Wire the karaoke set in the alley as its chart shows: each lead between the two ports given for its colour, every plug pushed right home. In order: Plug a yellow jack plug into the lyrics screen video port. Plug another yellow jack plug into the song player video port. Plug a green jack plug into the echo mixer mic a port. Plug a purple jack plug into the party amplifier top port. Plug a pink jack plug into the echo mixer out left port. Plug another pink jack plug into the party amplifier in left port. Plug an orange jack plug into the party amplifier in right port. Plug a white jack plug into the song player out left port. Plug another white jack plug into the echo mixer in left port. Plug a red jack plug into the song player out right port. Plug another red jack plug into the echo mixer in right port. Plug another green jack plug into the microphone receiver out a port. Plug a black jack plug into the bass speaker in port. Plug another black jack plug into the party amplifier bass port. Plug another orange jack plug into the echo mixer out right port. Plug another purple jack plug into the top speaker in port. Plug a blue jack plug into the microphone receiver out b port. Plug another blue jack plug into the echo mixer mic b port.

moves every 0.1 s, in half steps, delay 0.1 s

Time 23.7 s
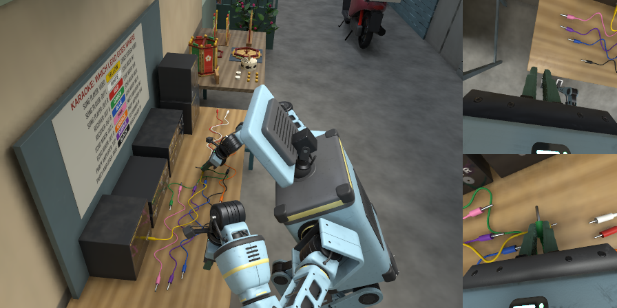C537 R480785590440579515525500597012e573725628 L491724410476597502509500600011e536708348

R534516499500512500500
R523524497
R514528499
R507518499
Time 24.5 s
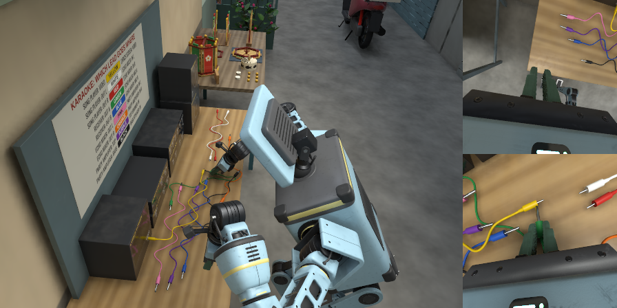C537 R487790589442579519532501595012e576727628 L491724410476597502509500600011e536708348

hold
hold
hold
hold
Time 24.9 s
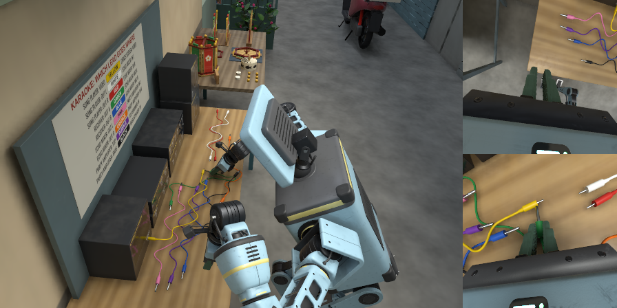C537 R487790589442579519532500595012e576727628 L491724410476597502509500600011e536708348

hold
hold
hold
hold
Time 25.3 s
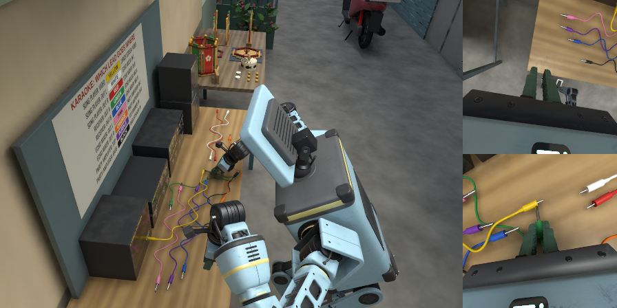C537 R487790589442579519532500595012e576727628 L491724410476597502509500600011e536708348

hold
hold
hold
R503496518500512500500
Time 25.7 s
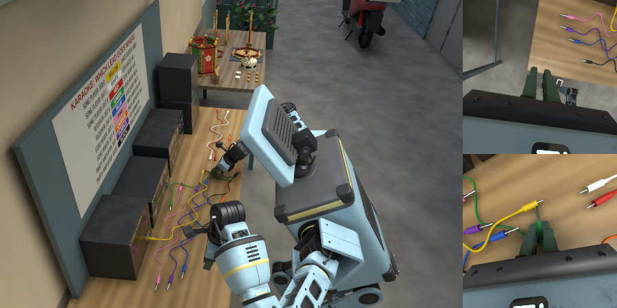C537 R487790589442579519532500595012e576727628 L491724410476597502509500600011e536708348

R505494536500524500500
R506500541500528500500
R505506536500526500500
R502504522500516500500
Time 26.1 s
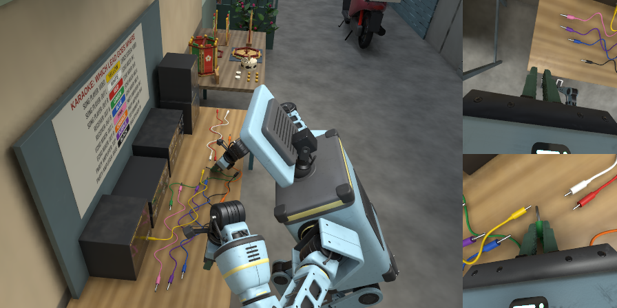C537 R488790597446579529547500588012e576727628 L491724410476597502509500600011e536708348

hold
hold
hold
hold
R499500498500500500515
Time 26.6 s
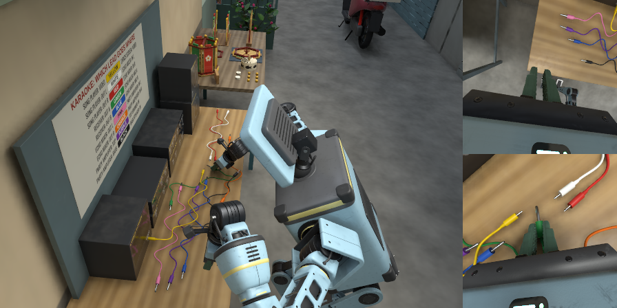C537 R488790598447579531551500586012e576727628 L491724410476597502509500600011e536708348

R499500498500500500514
hold
hold
R504498499499500498500
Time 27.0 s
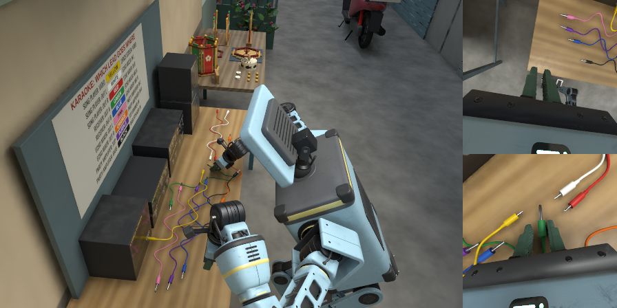C537 R488790598447579531551500586026e575727628 L491724410476597502509500600011e536708348

R518488491493500488500
R533476480488500479500
R537472476485500474500
R534476479484500472500
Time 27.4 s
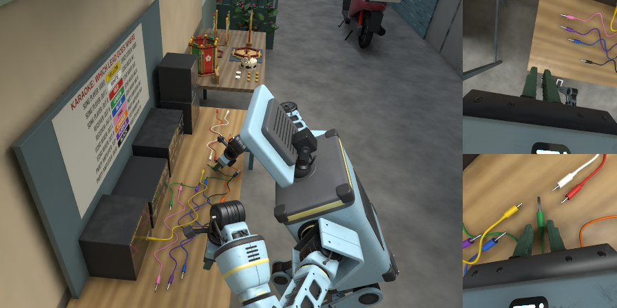C537 R494786595458587525552500586026e577725628 L491724410476597502509500600011e536708348

R531480481484500472500
R529482482484500472500
R528482484485500474500
R528480484483498475500e493486501
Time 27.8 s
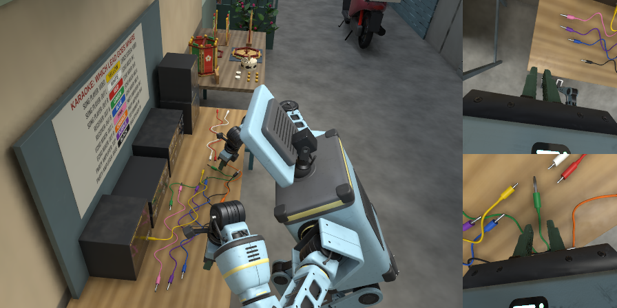C537 R500782591475596515551500586026e576724628 L491724410476597502509500600011e536708348

R528482484482500473500
R525482483485500474500
R515490491491500485500
hold
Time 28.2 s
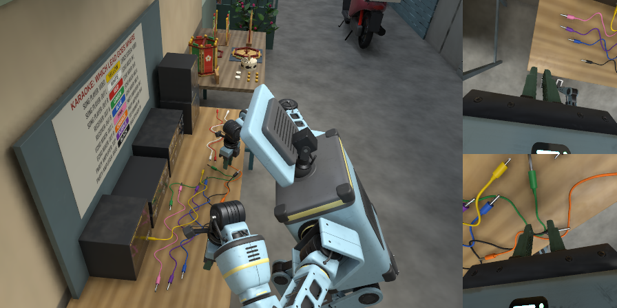C537 R506778588494600503551500586026e574722628 L491724410476597502509500600011e536708348

hold
R500500500
R497498500503502500504
R486490498505512506500
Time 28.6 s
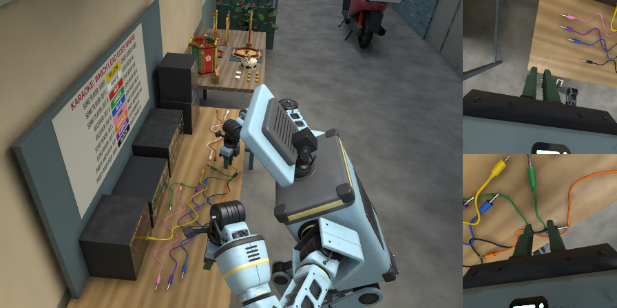C537 R506778588494600504552500585029e574722628 L491724410476597502509500600011e536708348

R472482496509524511500
R466480498511530514500
R465480497512532516500
R466486496514530515500
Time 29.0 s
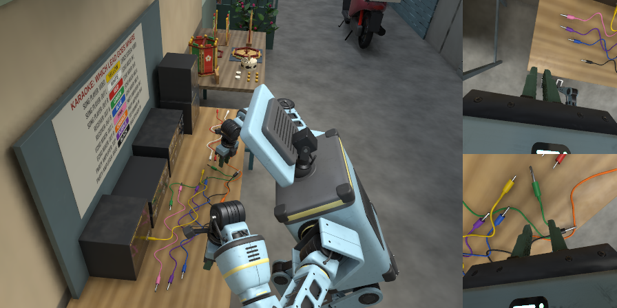C537 R500774587487598512566500575030e570721627 L491724410476597502509500600011e536708348

R465492497514530512500e456488489 Le500502500
R465496497514530512500
R464496495517530512500
R465498491516530511500
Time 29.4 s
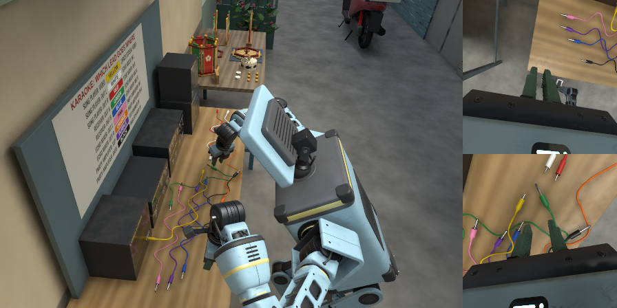C537 R491772586481594529584500555030e558719624 L491724410476597502509500600011e536708348

R465500491517530509500
R465504494518530507500
R466506496518530507500
R465508497518530507500
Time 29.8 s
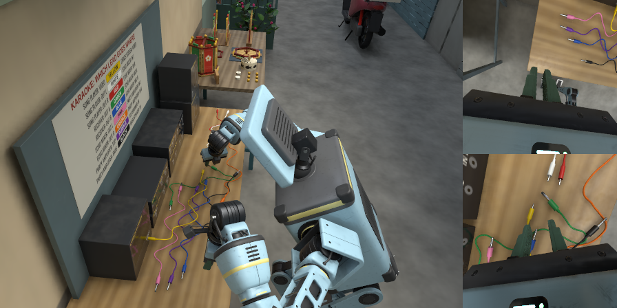C537 R483773585484588545594499534030e544718617 L491724410476597502509500600011e536708348

R465510497519530505500
R465510497518530504500e440496455
R468508497516528505500e445492454
R482504499511518504500e467492470
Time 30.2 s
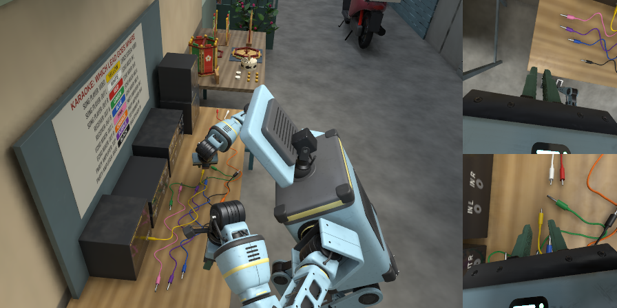C537 R476775584493580560599500511030e531718607 L491725410476597502509500600011e536708348

hold
R500498500
hold
R500504503
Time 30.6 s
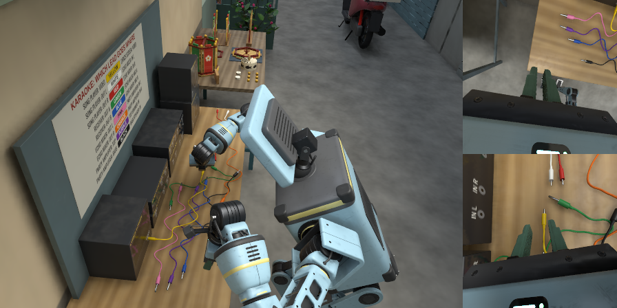C537 R475775584494579561600501509030e530717606 L491724410476597502509500600011e536708348

R503530523502500499500
R505556542
R504558538
R503548523499500498500
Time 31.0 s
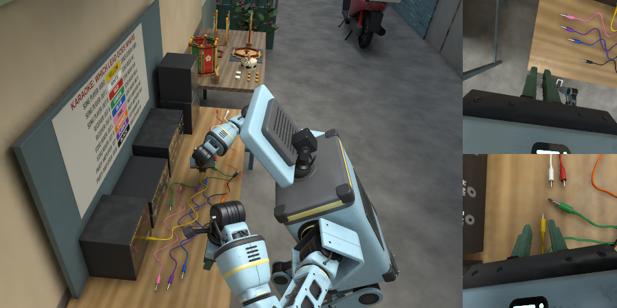C537 R476785590495579562600500509030e533722609 L491724410476597502509500600011e536708348

R502540509
R500532503
R500518500
hold
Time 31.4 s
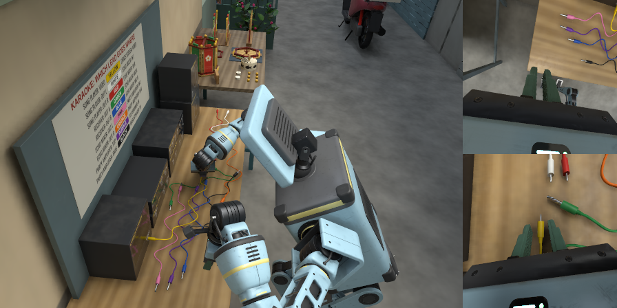C537 R476791592495579561600500508030e533725609 L491724410476597502509500600011e536708348

R500508500500500500470
hold
hold
hold
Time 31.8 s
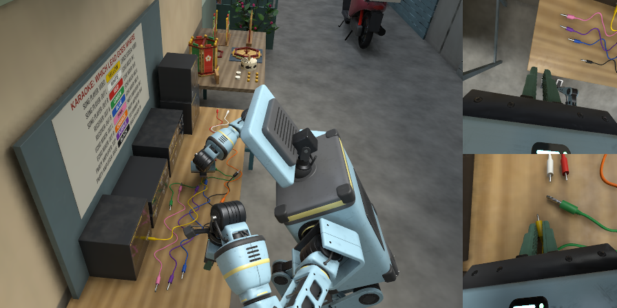C537 R476791591495578562600499508011e532725609 L492724410476597502509500600011e536708348

R498508501
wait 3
R499476496e501482502
R500448487500496500500e500470500
R503440458500484500500e498470497
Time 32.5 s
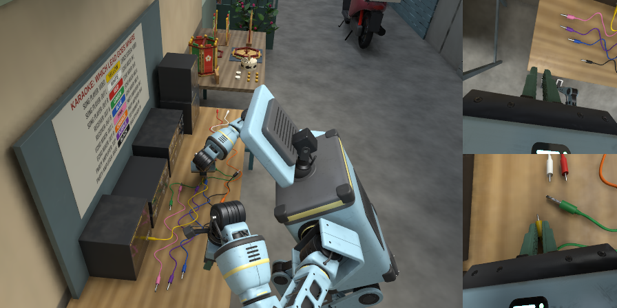C537 R476787591495579562600500509010e533722609 L491725410476597502509500600011e536708348

R507454427500472500500e487480487
R507462408500466500500e477482480
R507468404500464500500e472478471
R508468403500464500500e467460464
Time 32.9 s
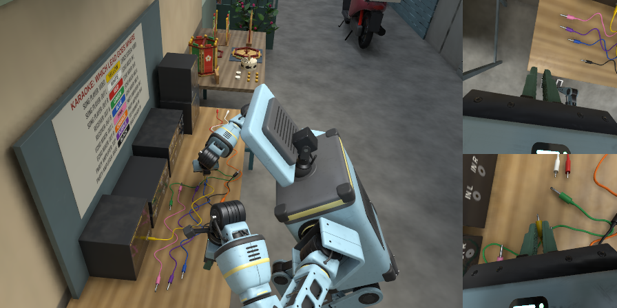C537 R478778574482579559595500530010e528717605 L491725410477597502509500600011e536708348

R507466401500464500500e466452456
R511472400500464497500e466450450
R507470398499464498500e468454449
R509480400500466500500e467474447
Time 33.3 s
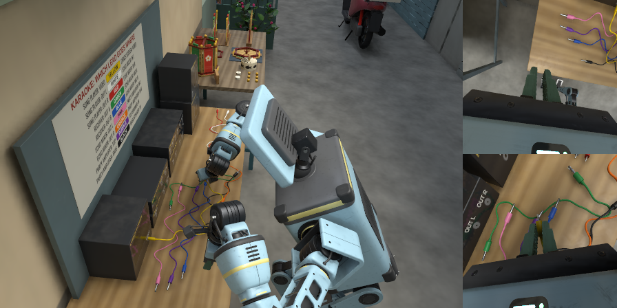C537 R480770552466579552583499556010e521706594 L491724410476597502509500600011e536708348

R507486398500466500500e465486441
R509496397500468500500e464492437
R508502395500470500500e463498430
R509506394500470500500e465502426
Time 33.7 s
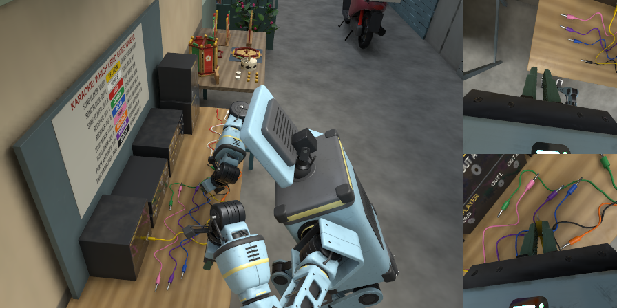C537 R482768529454578542567499575010e513704579 L491724410476597502509500600011e536708348

R509508394499470498500e471502429
R509508394497468500500e477500427
R509506394500468500500
R509504394500470500500
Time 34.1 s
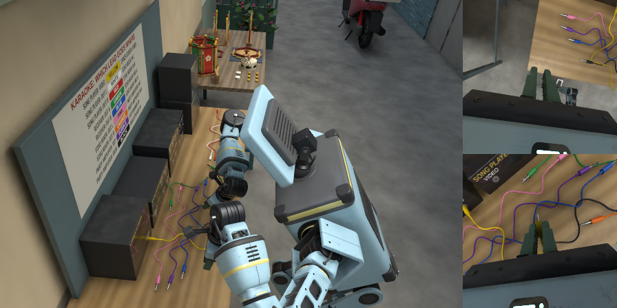C537 R484769506446579529547499588010e507705562 L491724410476597502509500600011e536708348

R509506397498470501500
R505508408498470501500e492506438
R493508429500472500500e497500457
R466508486500478500500e502498509
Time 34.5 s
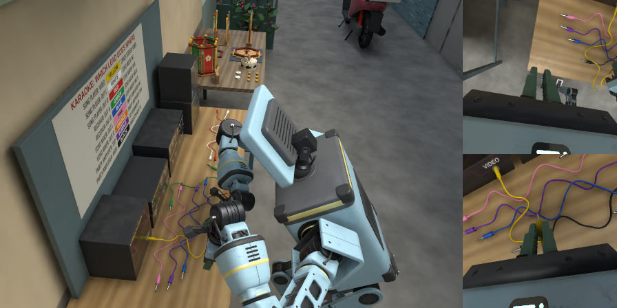C537 R486771486441579518529499596010e506706550 L491724410476597502509500600011e536708348

R441508538498486501500e503510563
R426504567498488501500e508518592
R424502572500488503500e513514586
R425510570500490503500e517508578
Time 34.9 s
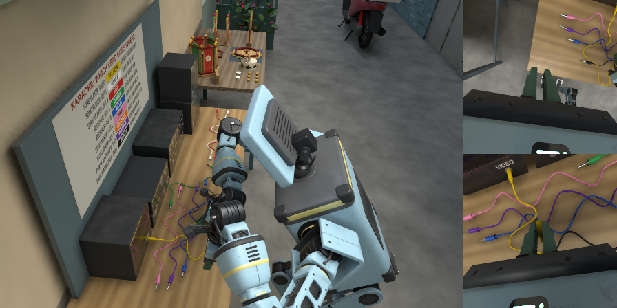C537 R472772492439578509514499599010e507709564 L491725410476597502509500600011e536708348

R429522565501490502500e516512566
R439536552500492500500e511522544
R447542536498494501500
R456542519
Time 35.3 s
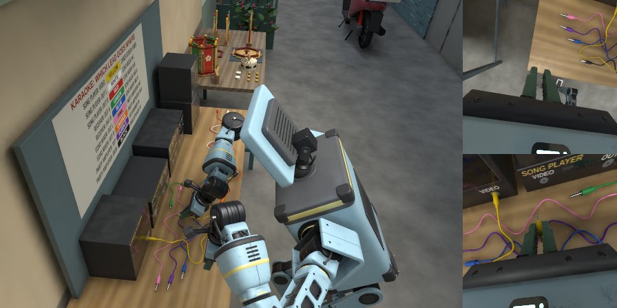C537 R458778505438578505508500600010e509713574 L491725410476597502509500600011e536708348

R465540507
R480524500
R494508499
hold
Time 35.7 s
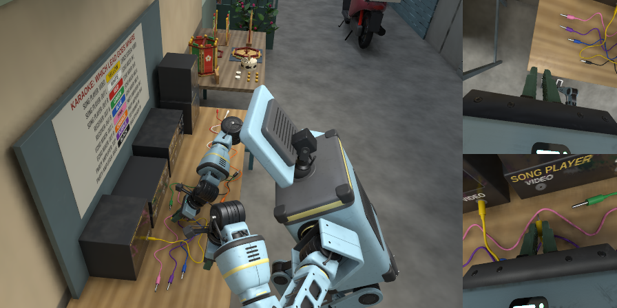C537 R451785506437578504507500600010e509717574 L491724410476597502509500600011e536708348

hold
R485498509
R469498519
R466500521e501496502
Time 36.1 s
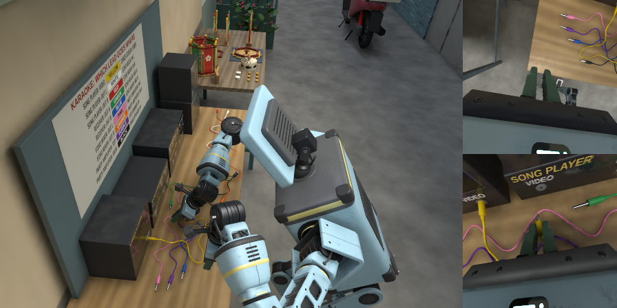C537 R449785508437578504507500600010e509718575 L491724410476597502509500600011e536708348

R466500518501498502500
R470498510
R475500507
R478498502
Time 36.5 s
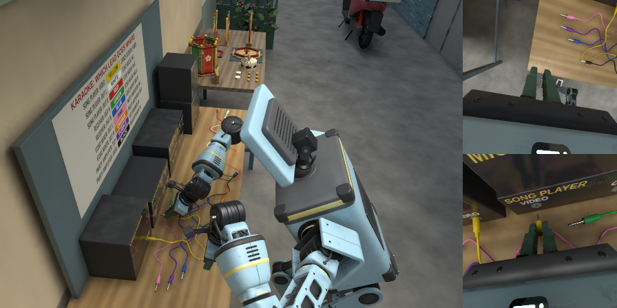C537 R442785511437577504506499600010e509717574 L491724410476597502509500600011e536708348

R483500501
R490500500
hold
hold
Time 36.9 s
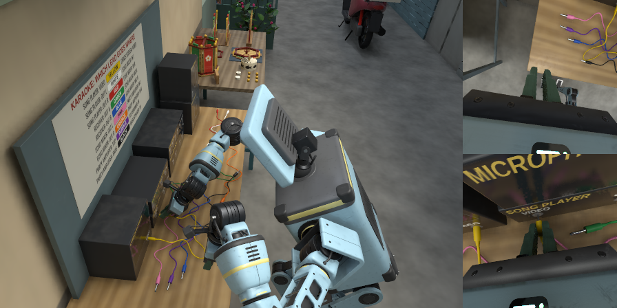C537 R439785511437577504506499600010e509718574 L491724410476597502509500600011e536708348

R488500501
R480500503
R476498501
R476500501
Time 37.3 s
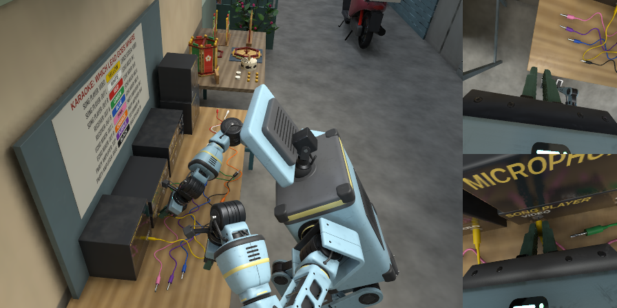C537 R437785511437578504506499600010e508718573 L491724410476597502509500600011e536707348

R478500502
R486500501
hold
hold
R493500501
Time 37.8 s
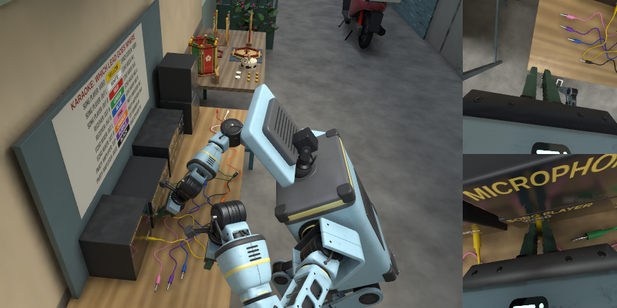C537 R436785511438578505506499600010e508719572 L492724410476597502509500600011e536708348

R498500501500500503516e500492500
R500500500e500494500
hold
hold
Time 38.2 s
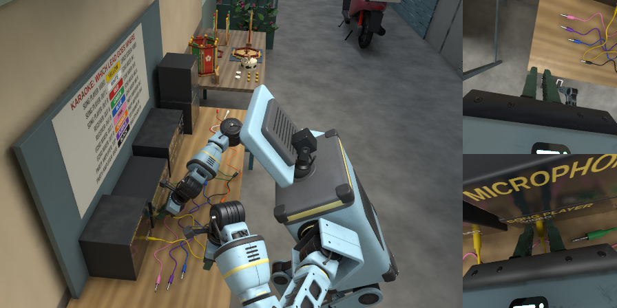C537 R436785511437578505506499600026e508718572 L491724410476597502509500600011e536708348

R503498500
R518480501
R536460505500500500504
R546456523498504501500
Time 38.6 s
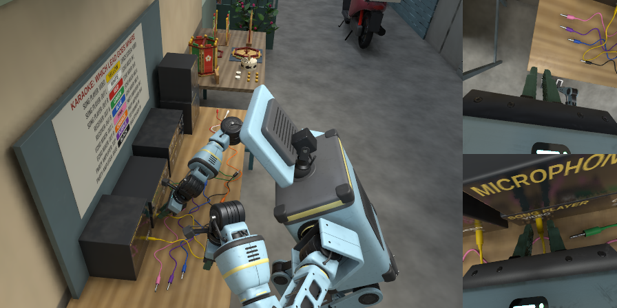C537 R440780512437577505506499600031e509715575 L491724410476597502509500600011e536708348

R548464546500508500500e525470549
R549472566500510500500e534472560 Le502500499
R551480579499512498500e540480565
R554486587500514497500e548486572
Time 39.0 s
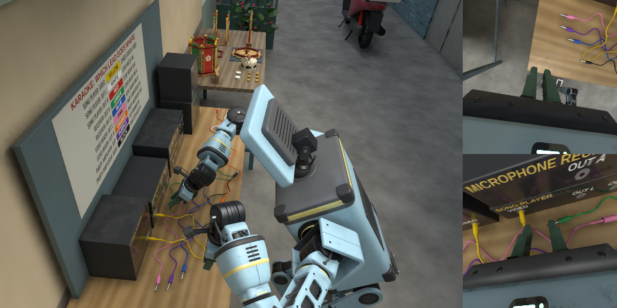C537 R451774525437577509513500599030e517710588 L491725410476597502509500600011e536708348

R553488588502514499500e552490571
R553496588500514497500e555500568
R553496588499514498500e561500566
R553500588500514500500e566504565
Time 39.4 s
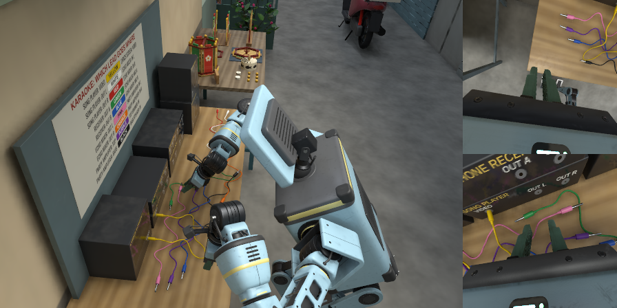C537 R462772545439578515524500597030e529709604 L491724410476597502509500600011e536708348

R553500588502514499500e568506559 Le498500501
R553502588500514497500e574510557
R553502588500514497500e579516553
R552502586500514500500e582518548
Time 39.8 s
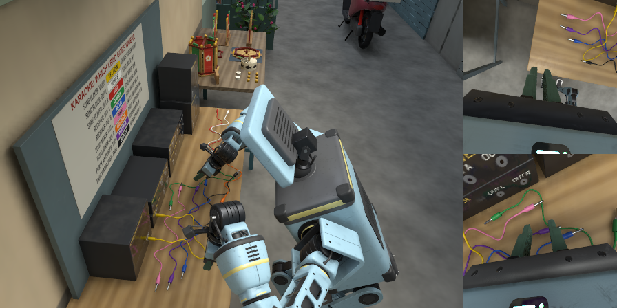C537 R474772565442578521534500594030e546711617 L491724410476597502509500600011e536707348

R553506585500514500500e591518546
R553508585500514500500
R553510585502514499500
R553512588502514499500
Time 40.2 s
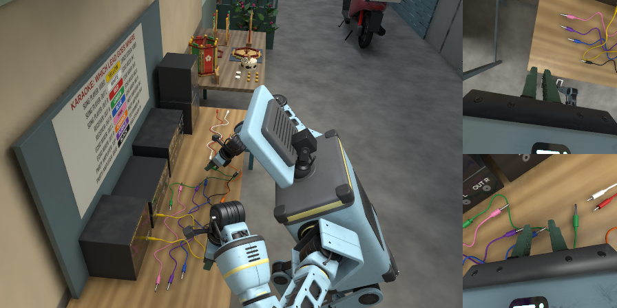C537 R486773584444578527543500590030e567717626 L491724410476597502509500600011e536708348

R550514580499512498500
R530508548499508498500
R509504515
hold
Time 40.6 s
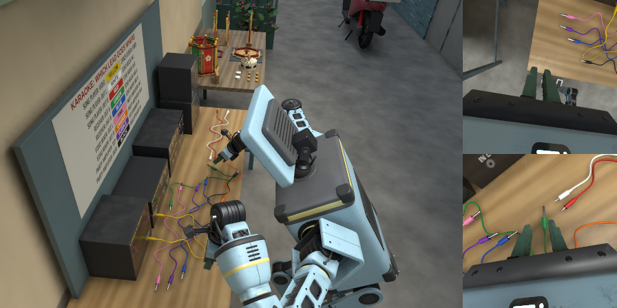C537 R493775595446579530549500587030e580722629 L491724410476597502509500600011e536708348

hold
R489530511501494502500
R479558519501488502500
R482560516500490500500
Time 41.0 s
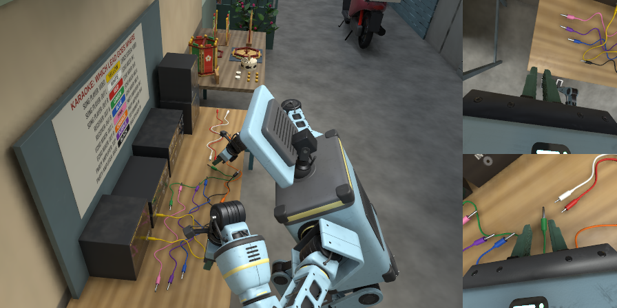C537 R490782597445579528545499589030e580723629 L491724410476597502509500600011e536708348

R489546509500494500500
R495536504
R498528501
R500516500
